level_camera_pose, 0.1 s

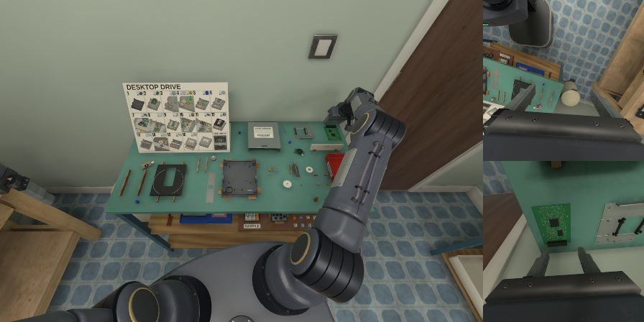R 443 669 711, -1 91 42, -100 0 -1, 57. L -484 399 167, 0 100 0, -97 0 -26, 110. Base. Head -15 54. Camera 723, 0 81 58, 100 0 0
R611667428499591542400500499057 L379600292500600500403500474110 B500500500 E500500

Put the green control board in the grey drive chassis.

R615670430500590544400500500057
